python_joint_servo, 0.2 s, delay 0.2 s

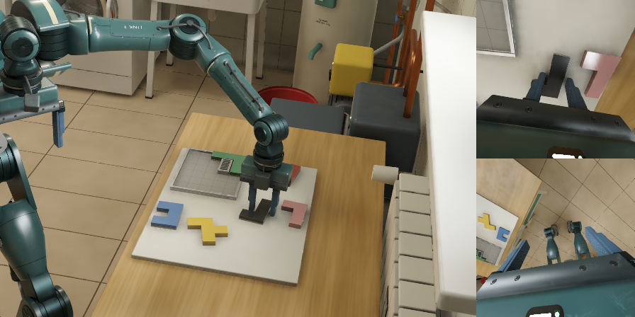R joints 114 12 -89 87 -66 97 -103, 416 12 338, 0 0 -100, 0 -100 0, 110. L joints 91 68 -121 65 104 -64 119, 448 562 30, 0 0 -100, 81 58 0, 40. Torso joints 359. Base. Camera 1586 -460 1083, -66 54 -52, 60 80 8
right.servo_j([1.998, 0.204, -1.557, 1.513, -1.156, 1.691, -1.805])
right.gripper.move(0.110)
left.servo_j([1.596, 1.195, -2.108, 1.138, 1.812, -1.109, 2.078])
left.gripper.move(0.040)
torso.move(0.359)
base.move(0.000, 0.000, 0.000)

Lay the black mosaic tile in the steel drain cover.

left.servo_j([1.594, 1.194, -2.107, 1.136, 1.813, -1.108, 2.076])
left.gripper.move(0.019)
